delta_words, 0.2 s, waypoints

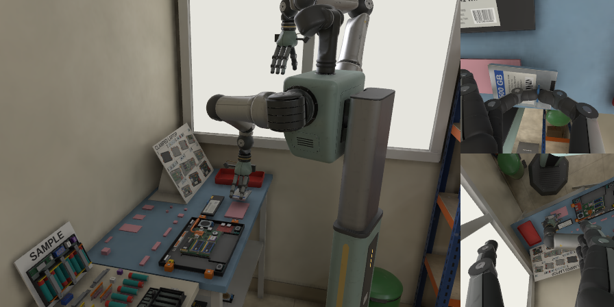R 229 186 1557, 0 100 0, -58 0 -81, 126, tips 0 -75 145, 23 74 147, 0 74 147, -23 74 147. L 59 743 1571, -4 99 -10, 34 10 93, 0, tips 0 10 128, 23 -99 132, 0 -6 130, -23 -99 132. Base. Camera 790, 0 34 94, 100 0 0

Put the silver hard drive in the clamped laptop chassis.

R left 1 down 1 away 3 tipaway 0 L down 1 away 2 tipaway 0t500492494i500497497m500513491r500497497
